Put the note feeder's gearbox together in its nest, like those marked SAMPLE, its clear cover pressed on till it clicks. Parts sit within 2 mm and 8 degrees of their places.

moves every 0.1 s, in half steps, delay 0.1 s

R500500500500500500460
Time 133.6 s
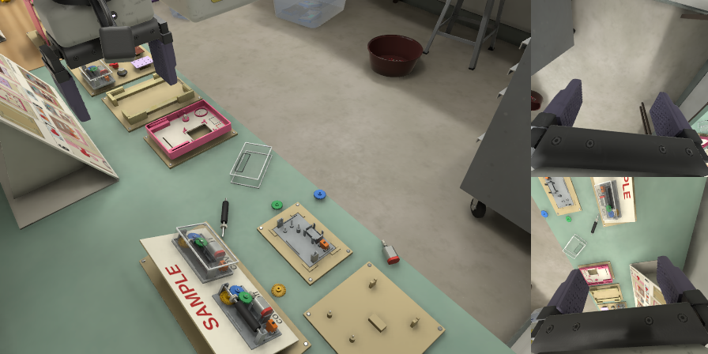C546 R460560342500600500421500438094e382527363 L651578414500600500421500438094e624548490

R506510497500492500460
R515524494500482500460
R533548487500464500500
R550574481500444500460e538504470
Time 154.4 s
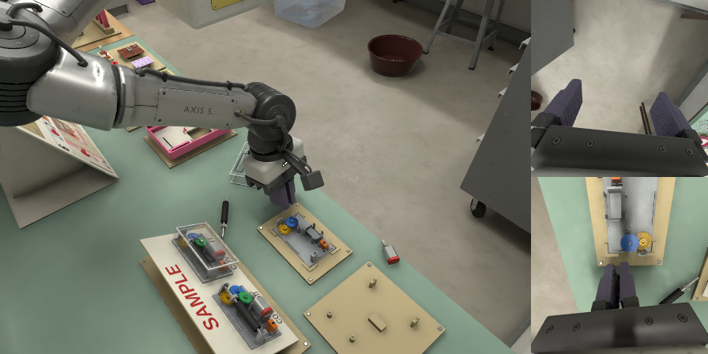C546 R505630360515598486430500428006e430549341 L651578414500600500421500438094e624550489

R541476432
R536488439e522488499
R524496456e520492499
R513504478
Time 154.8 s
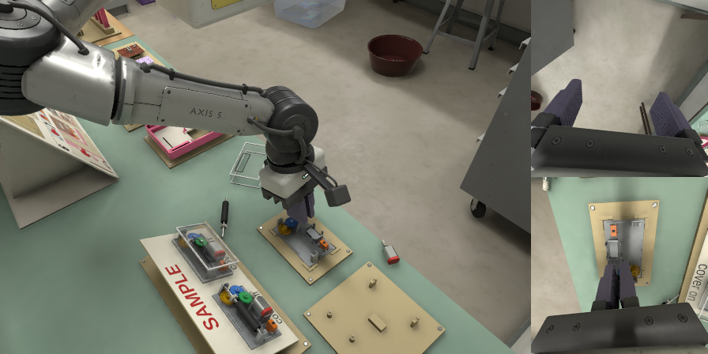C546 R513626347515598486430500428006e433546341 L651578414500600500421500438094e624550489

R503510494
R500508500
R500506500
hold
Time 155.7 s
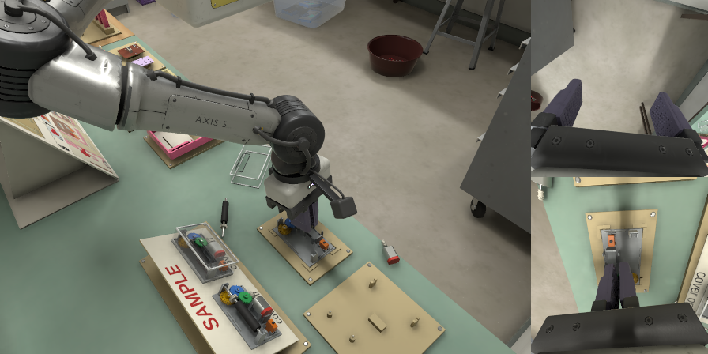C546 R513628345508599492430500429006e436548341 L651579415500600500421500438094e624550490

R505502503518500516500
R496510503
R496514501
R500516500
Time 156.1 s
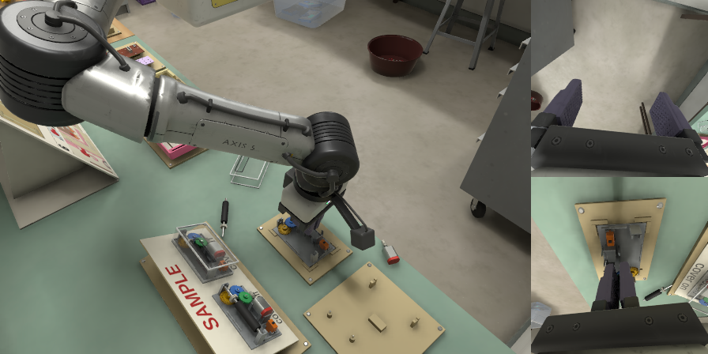C546 R513629346490599511430500429006e443550341 L651578414500600500421500438094e624550490

R502516500
R500518500
R500516502
hold
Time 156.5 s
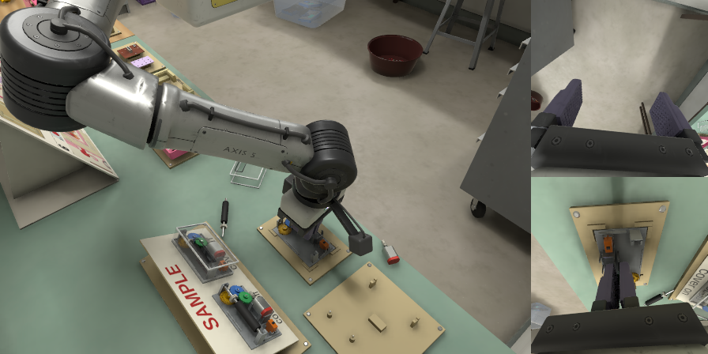C546 R513632346490599511430500429006e444552341 L651578414500600500421500438094e624550490

R500506500
hold
hold
R500504500498500500510
R500504500498500500505
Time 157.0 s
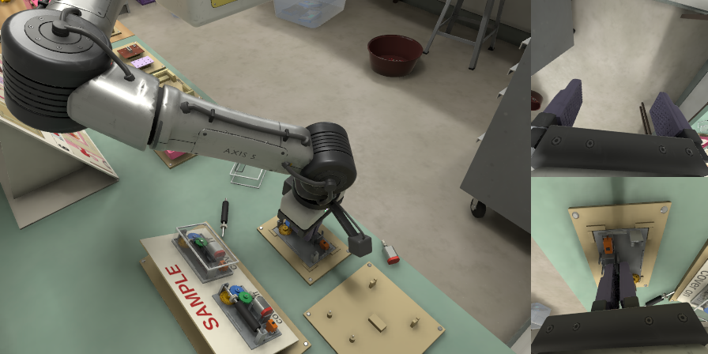C546 R513632346490599511430500429006e444552341 L651579414500600500421500438094e624550490

hold
hold
R500500500
R500488502
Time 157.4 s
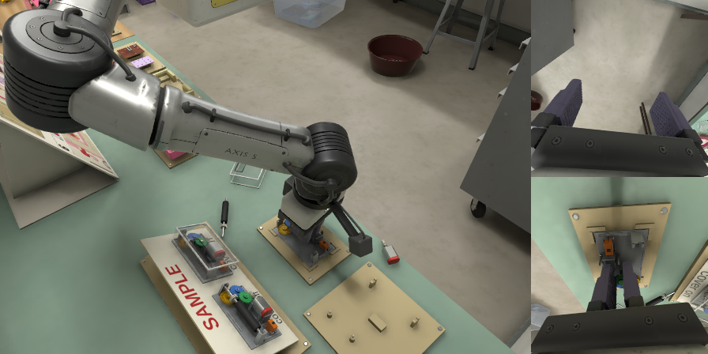C546 R513633346489599510430500429011e444552341 L651578414500600500421500438094e624550490

R502474500500498500522
R525466492499480496500
R554468484499458494500
R590480478499432490500
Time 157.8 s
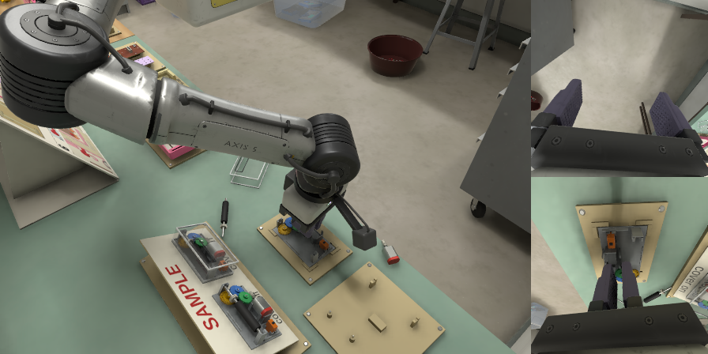C546 R517627345490599509437501422011e448550341 L651579414500600500421500438094e624550490

R612494474496416488500e595504513
R618500474496410486500e598512521 Le502504500
R613500472496412486500e592516526
R590506478496430488500
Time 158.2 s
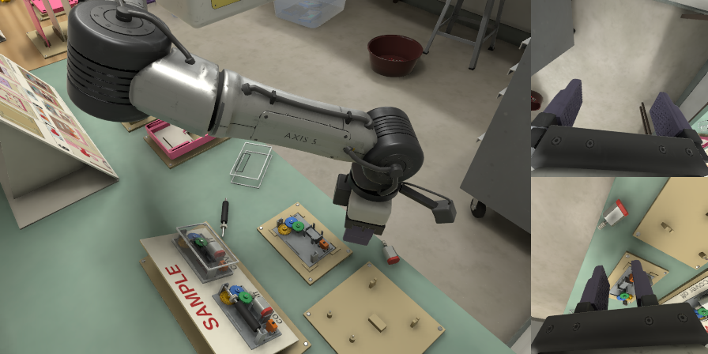C546 R540626339495600502493502400033e467552345 L651578414500600500421500438094e624550490

R563512485497450492500
R531516492497474496500
R510516497
R500514498500498498500
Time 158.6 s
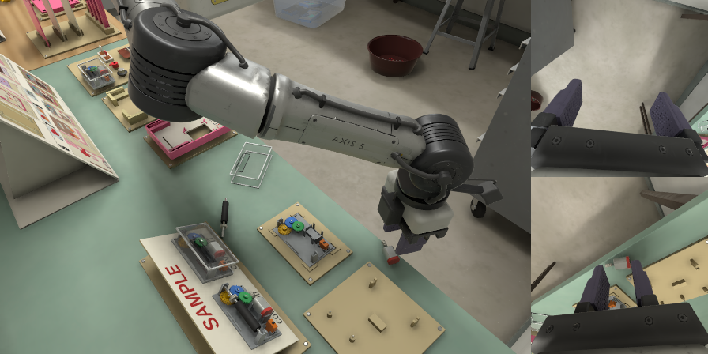C546 R551628336499600500524500403033e475556348 L651579415500600500421500438094e624549490

R500510500
hold
hold
hold
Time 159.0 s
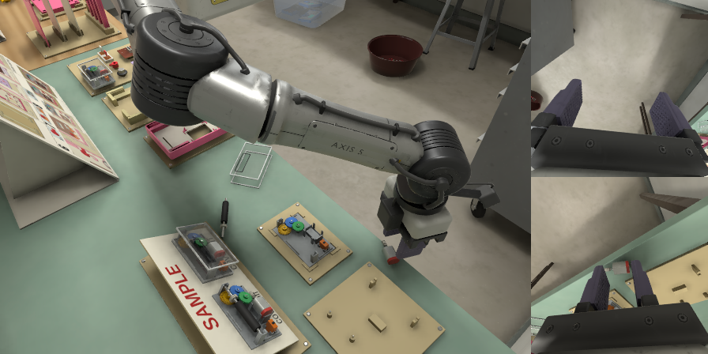C546 R551630336500600500524500403033e475557348 L651578414500600500421500438094e624549490

R500514498500502500500
R500528498498502500500
R500530500
R500522500
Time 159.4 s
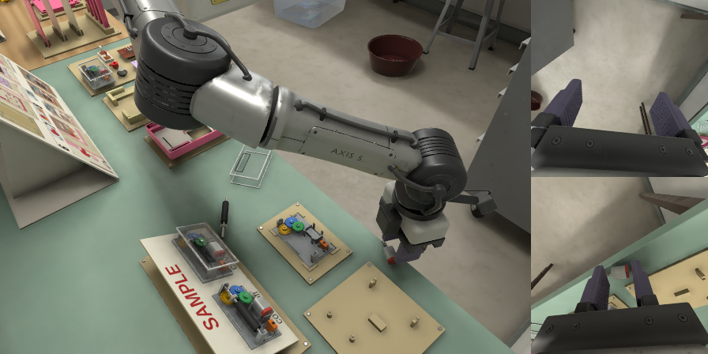C546 R551633336500600500524500403033e475558348 L651578414500600500421500438094e624549490

R500514498
hold
hold
R500500500500500500467
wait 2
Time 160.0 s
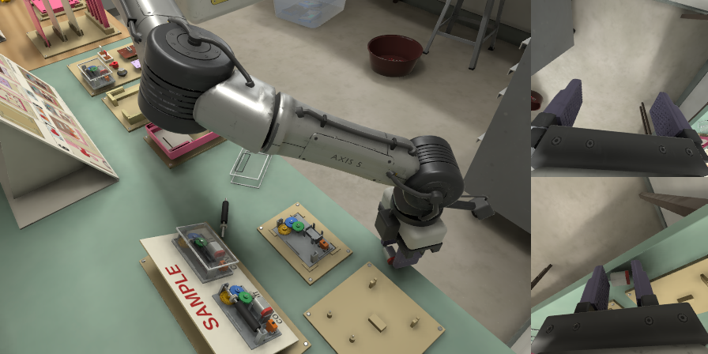C546 R551636336500600499524499403033e476560349 L651578414500600500421500438094e624549490

hold
hold
hold
R500498500
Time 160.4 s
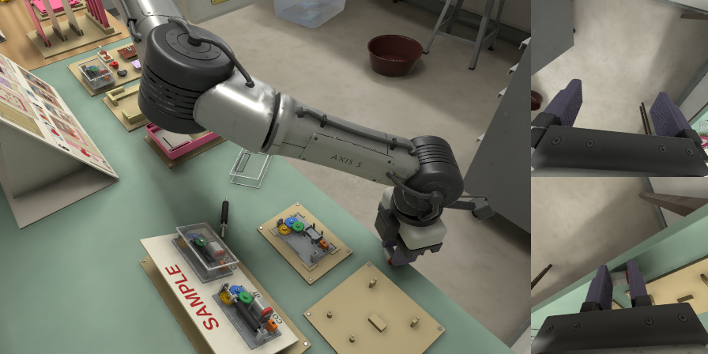C546 R551636336500600499524499403024e476560349 L651578414500600500421500438094e624549490

R500488500
R496474503
R481464507500494500500
R461462513500484500500
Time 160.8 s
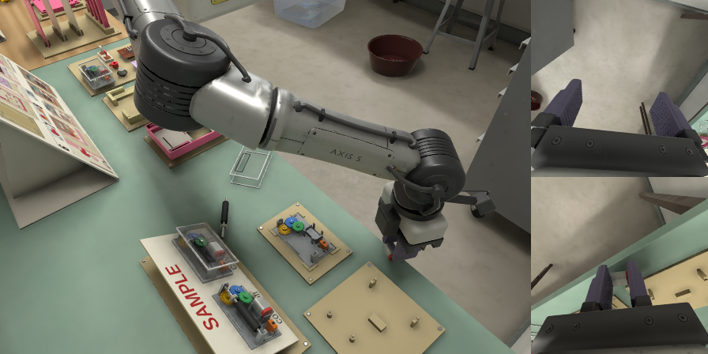C546 R550631337500600499525499403024e473557347 L651578414500600500421500438094e624549490

R430470522502474500500e432466473
R407482531502466502500
R398490536502462502500
R402492536502462500500
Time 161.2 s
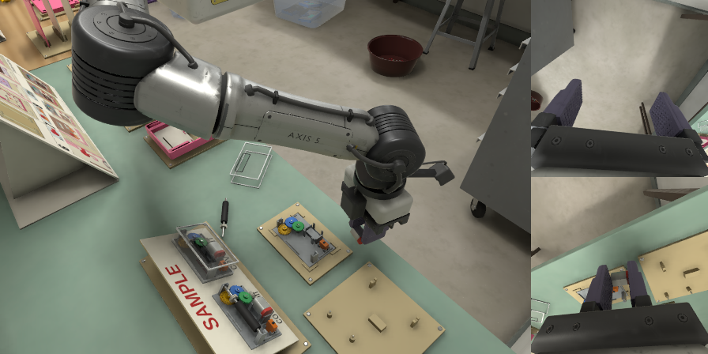C546 R535626342500600499543499410024e461552343 L651578414500600500421500438094e624549490

R423494527500470500500
R446500520500478502500
R473508510
R490510503e498500500
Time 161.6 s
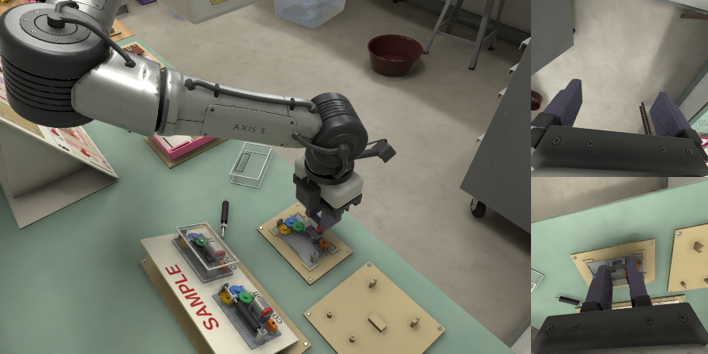C546 R520626347500600500560500420024e445550341 L651579414500600500421500438094e624549490

R498508500e500500500
R502506500e502496500
Re500504500
hold
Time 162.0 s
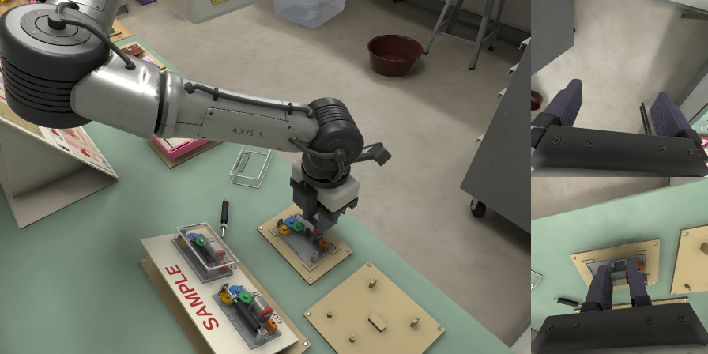C546 R520628347500600500561500420024e444550341 L651579414500600500421500438094e624549490

hold
hold
R498506500504498501500
R498512500509496505500
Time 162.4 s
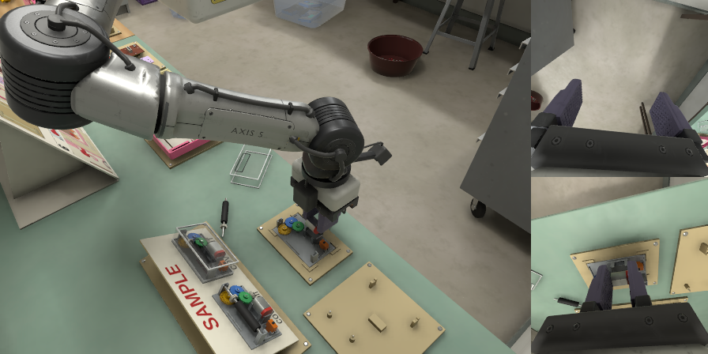C546 R520627347500600500561500420024e444551341 L651578414500600500421500438094e624549490

R498516500509498507500
R502514500509500507500
R502508498507500505500
R501504496500500502500
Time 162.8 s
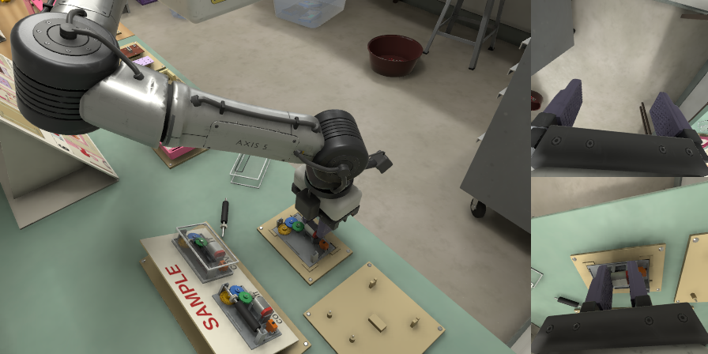C546 R520631347495600507561509422024e446553341 L651578414500600500421500438094e624549490

R502504498493500495500
R500506502489500491500
R498504502489500491500
R498504500
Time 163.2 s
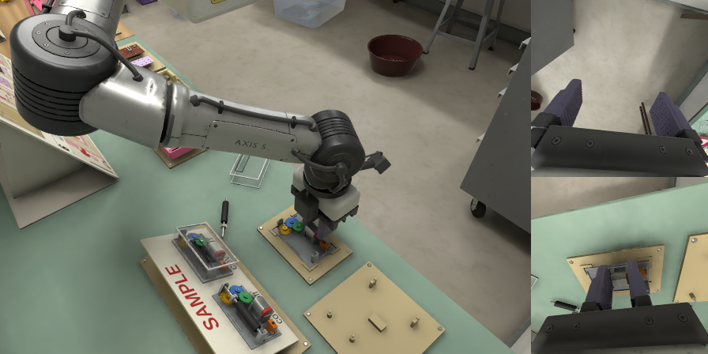C546 R520632347499600502562502421024e446553341 L651579414500600500421500438094e624549490

R498502500498500498500
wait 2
R500502500500500500510
R500502500500500500506
hold
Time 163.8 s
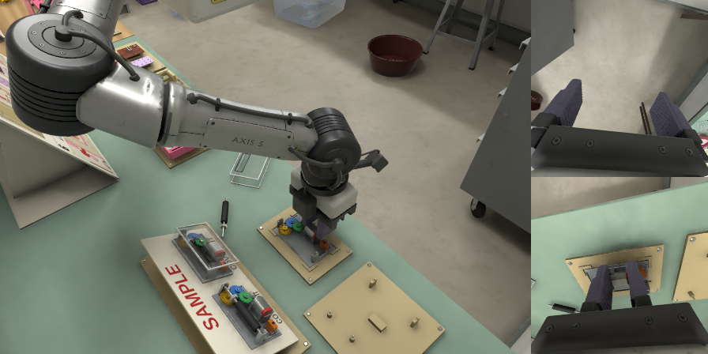C546 R520632347500600500562500421024e445553341 L651578414500600500421500438094e624549490

hold
hold
hold
R500498500
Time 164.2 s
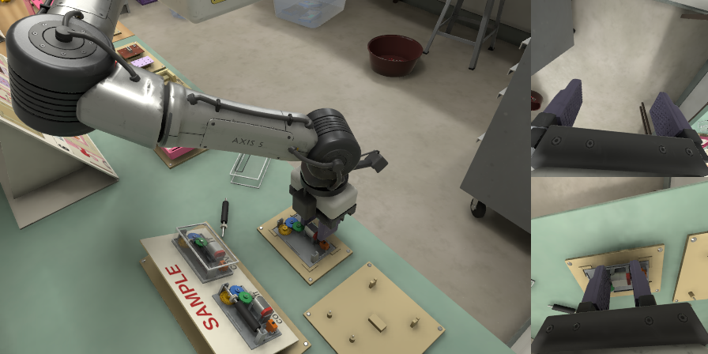C546 R520632347500600500562500421030e445553341 L651578414500600500421500438094e624549490

R500484500e502486500
R494472501500496500490e494480499
R469470510503480504500e473478498
R438478521505462507500e451478497
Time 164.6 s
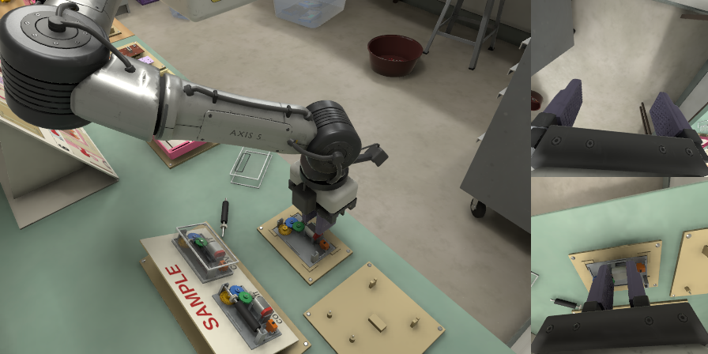C546 R519628347500600500564500423020e444551341 L651578414500600500421500438094e624548490

R411486530505444509500
R398496536506434511500
R392500539506430511500
R392502537506430511500
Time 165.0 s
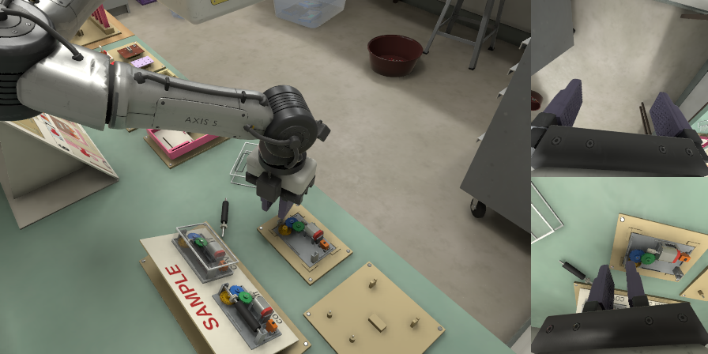C546 R500626354492600502590508456020e431547341 L651578414500600500421500438094e624549490

R400506534506436511500
R417512528503446510500e445496512
R452520517503468506500
R485526506
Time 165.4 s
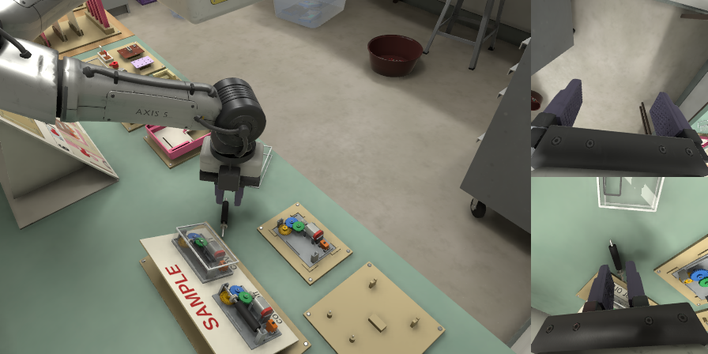C546 R480627361485599500599515498020e416547343 L651578414500600500421500438094e624549490

R498524500500498502500
R500514500
R500506500
hold
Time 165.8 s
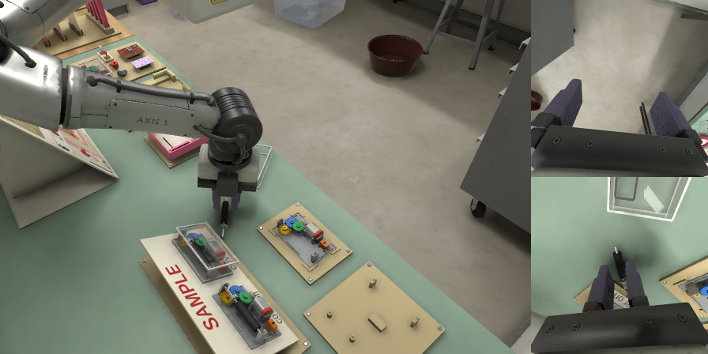C546 R479631361484599500599516501020e416549343 L651578414500600500421500438094e624549490

hold
R498514500
R496528501
R494528501
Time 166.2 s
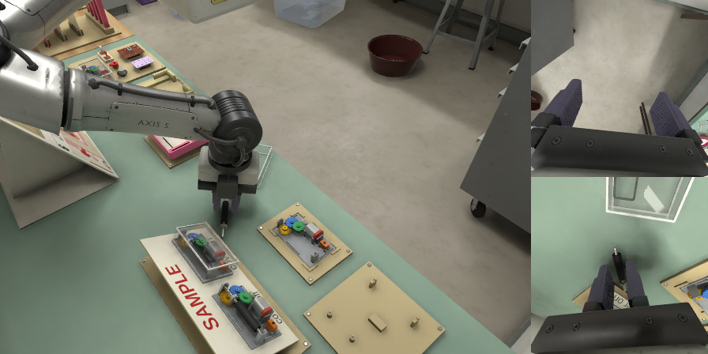C546 R479634361484599500599516500020e416549343 L651578414500600500421500438094e624549490

R496520501
R498512500
R500506500500500500480
hold
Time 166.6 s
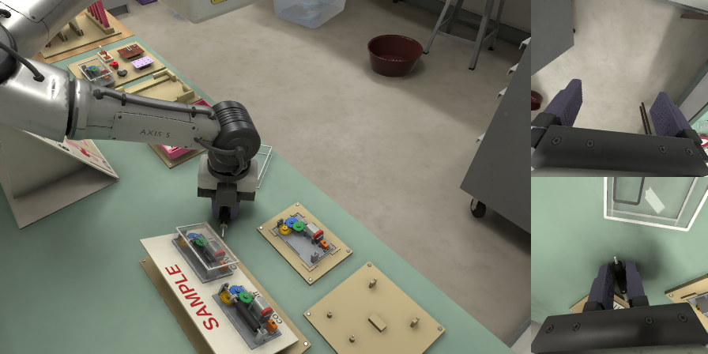C546 R479637361484599500599516500020e417552343 L651578414500600500421500438094e624549490

R500502500
hold
R500500500
hold
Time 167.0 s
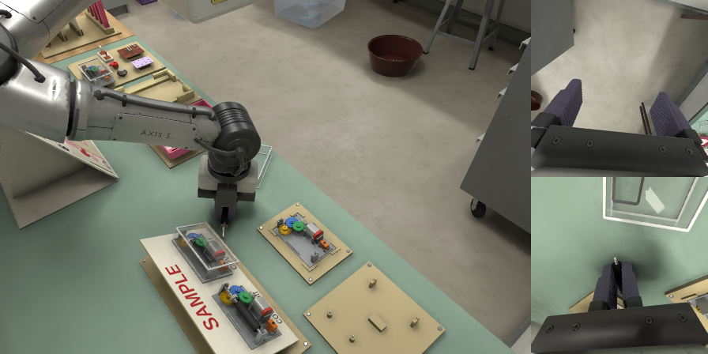C546 R479638361484599500599516500011e417552343 L651578414500600500421500438094e624549490

R500498500
R500490500
R500478500500502500500
R504464497500508500500
R509456495500518498500
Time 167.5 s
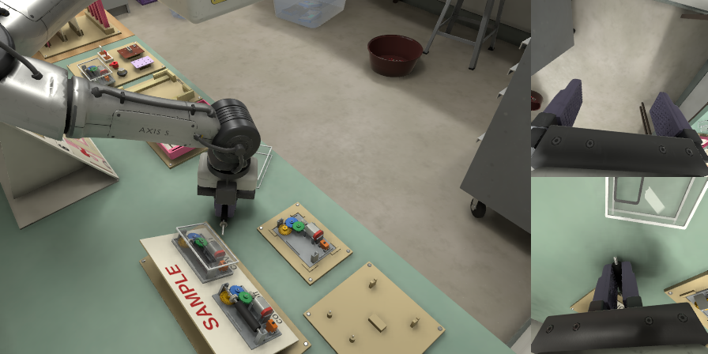C546 R479635361484599500599516500010e416551343 L651578414500600500421500438094e624549490

R520464487498540498500e502484498
R530480480494564499500e516492496
R539492476494580499500e523498493
R543498474494586497500e527502492
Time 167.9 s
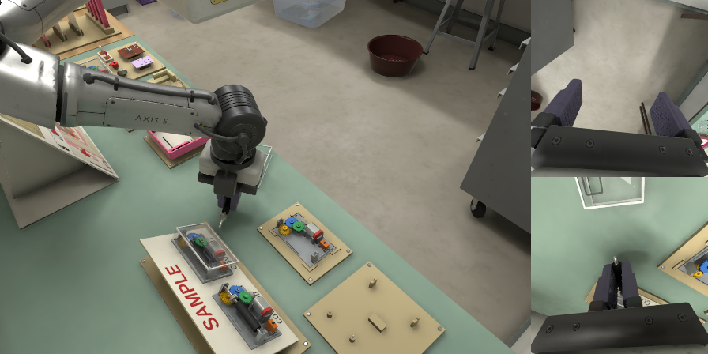C546 R482628359486599502595514471010e417548343 L651579414500600500421500438094e624549490

R543498472494588497500
R541498472494588497500
R543498474492588497500
R543498474492588499500e527500494
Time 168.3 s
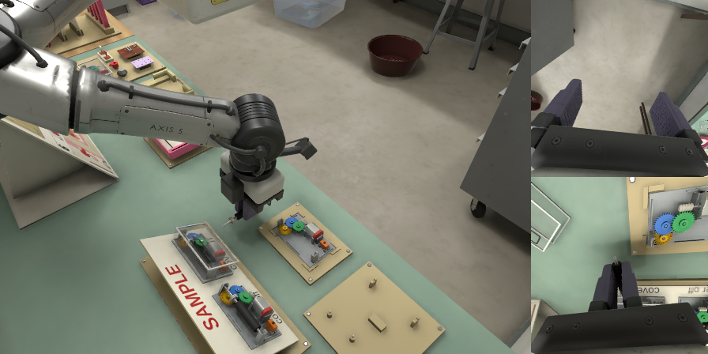C546 R491628353490599506558510419010e422549342 L651578414500600500421500438094e624549490

R543498474494588499500
R543496472494588497500
R543498472492590497500
R543500472492588497500e528502498
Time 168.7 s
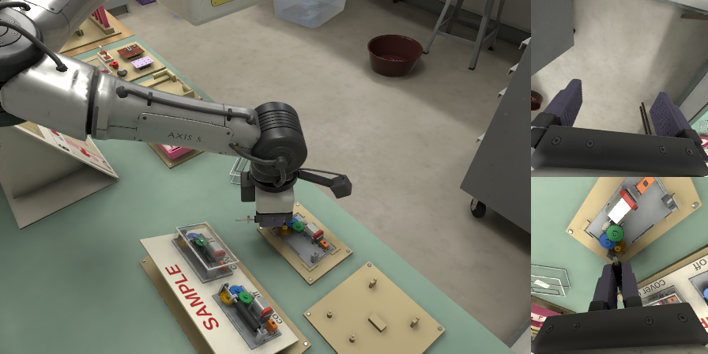C546 R501627347495600505497505400010e428550341 L651578414500600500421500438094e624550490

R543498472494588497500e532502498
R541498472494584497500e530500498
R529504478494568499500
R520502485496548499500
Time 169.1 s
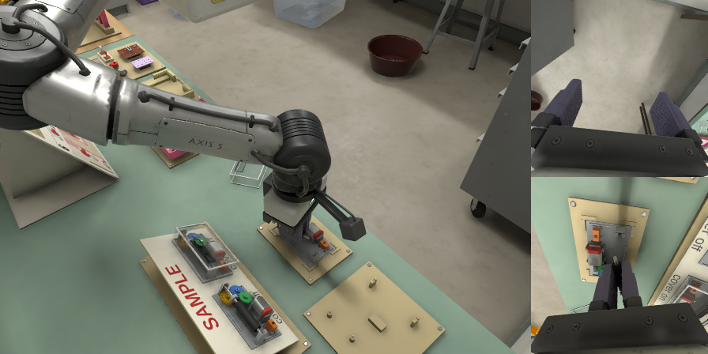C546 R511627340499600501433501426010e435551341 L651579414500600500421500438094e624549490

R511508492498526498500
R505510495
R502508498500502500500
R500506500
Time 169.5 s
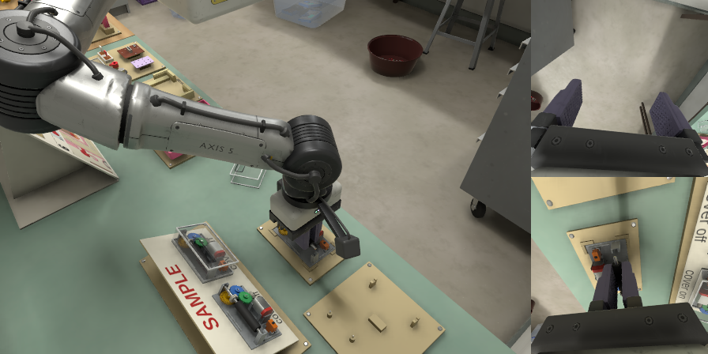C546 R513628339500600500421500438010e437552341 L651578414500600500421500438094e624549490

hold
hold
hold
R500502500498500500500
R500506500498500498500
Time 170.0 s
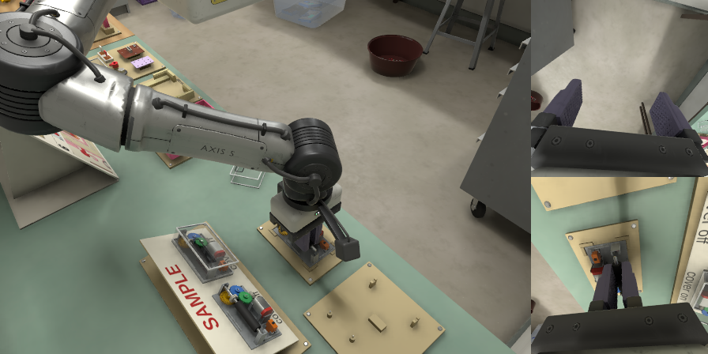C546 R513629339500600500421500439010e437552341 L651578414500600500421500438094e624549490

R500508500495500497500
R500510500493500495500
R498506502
R496504503
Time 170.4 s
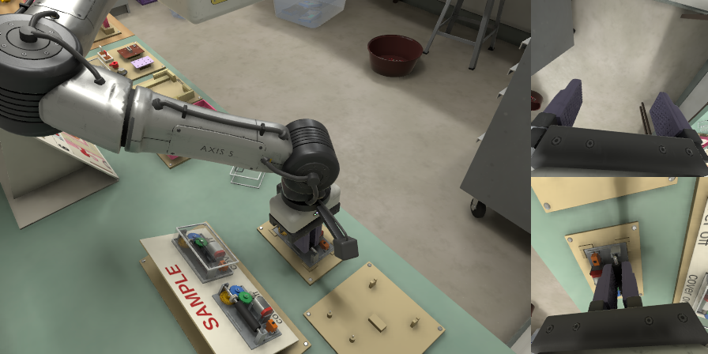C546 R513631339503600496421500439010e436553341 L651578414500600500421500438094e624549490

R498504500505500503500
R500508500509500505500
R502510500507500505500
R502510500
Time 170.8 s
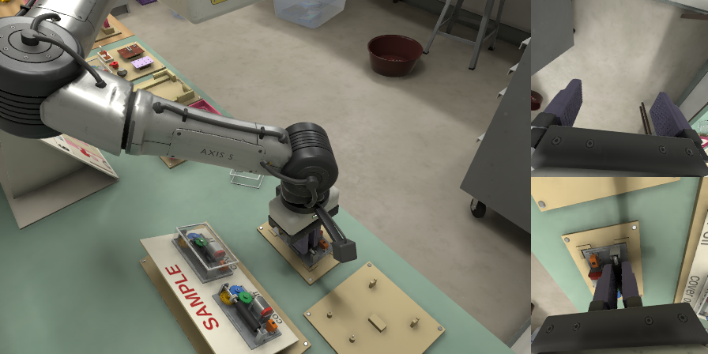C546 R512632339501600499421500439010e437554341 L651578414500600500421500438094e624549490

R500506500
hold
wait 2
R500502500500500500510
R500502500500500500505
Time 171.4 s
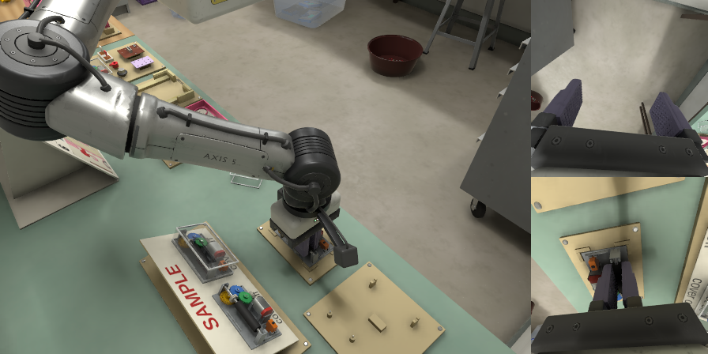C546 R513633339500600500421500439010e438555341 L651578414500600500421500438094e624549490

hold
hold
R502498502
R500490502
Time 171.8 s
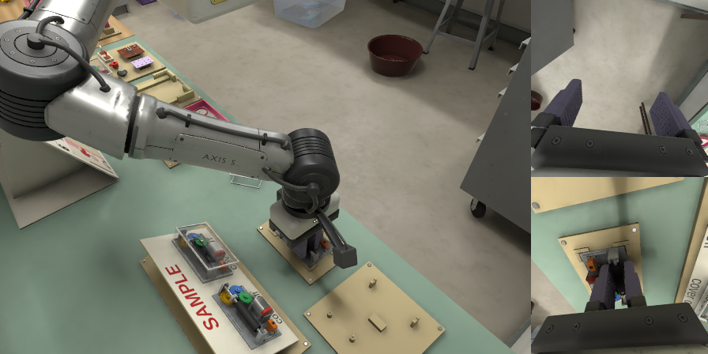C546 R512633339500600500421500439015e438555341 L651579414500600500421500438094e624549490

R500480500
R498464500500502500500e494478499
R497450506500506500500e492470499
R488454528500516500500e482472499
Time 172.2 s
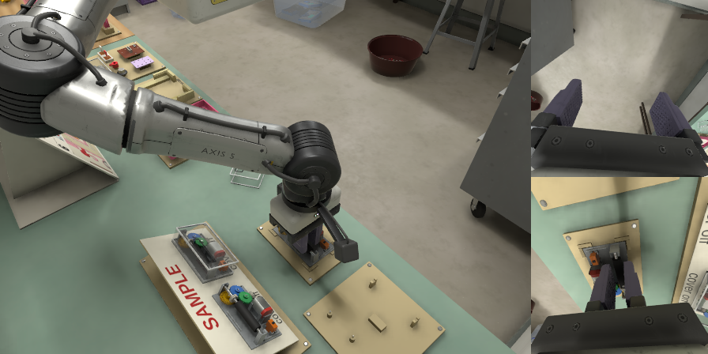C546 R512629339500600500421500439015e437552341 L651579414500600500421500438094e624549490

R475468554500530500540
R461486582500544502540
R455492599500552500540
R454500605500558500540
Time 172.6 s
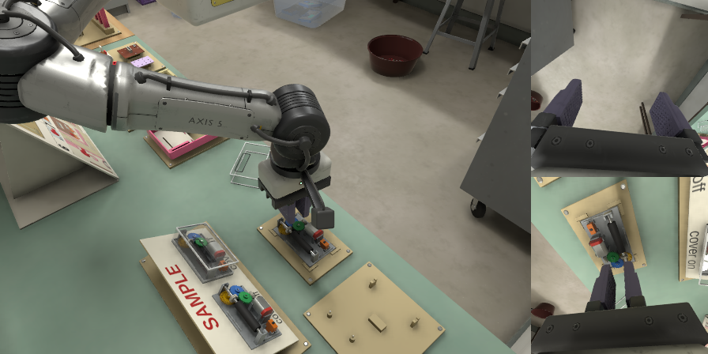C546 R506622353500600500408500461021e429549341 L651578414500600500421500438094e624550490

R452500608502560500540e480504503
R450502608502560500536
R452502606500558500500
R459510595500550500500
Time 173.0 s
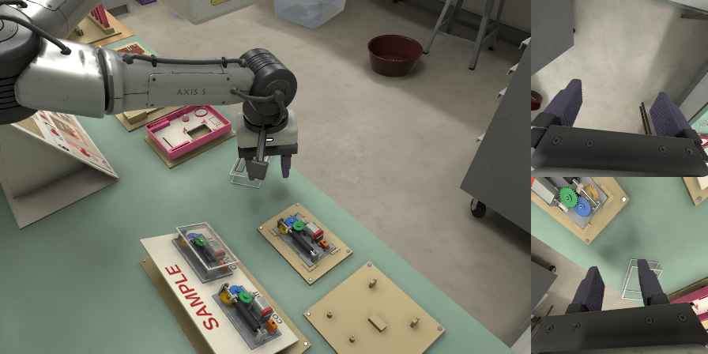C546 R496622375500600500400500504057e426551342 L651578414500600500421500438094e624549490

R468516575502542500500
R482526543502526502500
R492530515
R498526502
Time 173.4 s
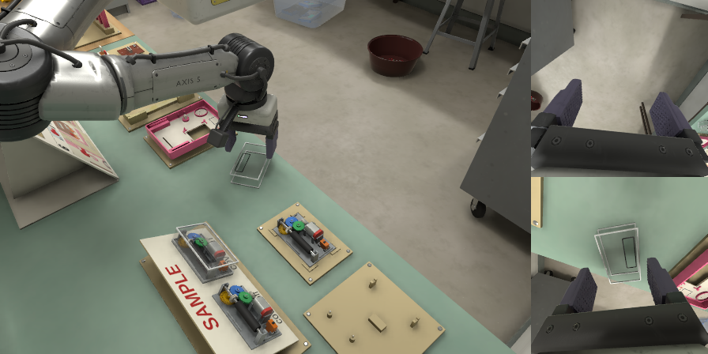C546 R490625388500600500404500528070e427556342 L651579415500600500421500438094e624549490

R500514498
R500506500
hold
hold
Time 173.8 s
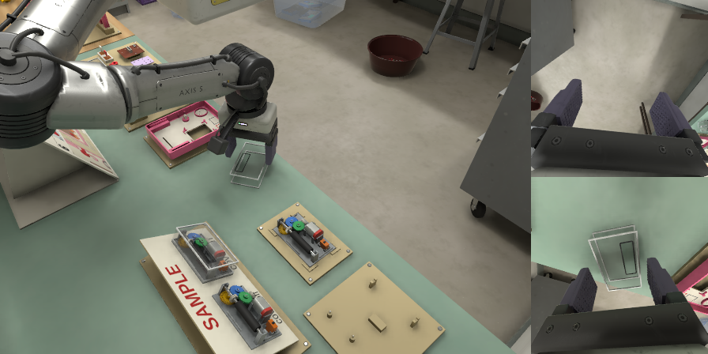C546 R490629389500600500404500529070e427559342 L651578414500600500421500438094e624549490

hold
R500518500e504504499
R500536500498498498500
R500536500
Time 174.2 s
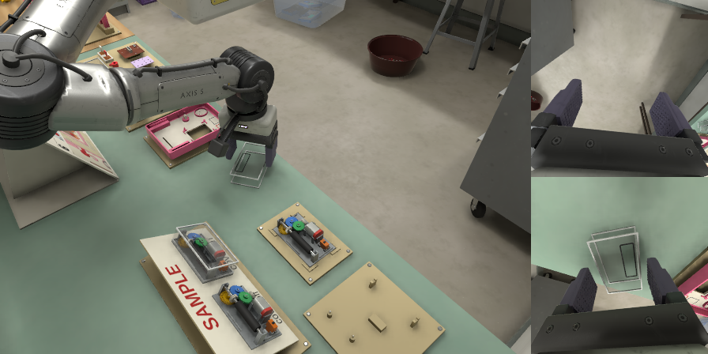C546 R490631388500600500404500528070e428559342 L651578414500600500421500438094e624549490

R500526500500500500500
R500514500
R500506500500500500460
R500502500500500500460
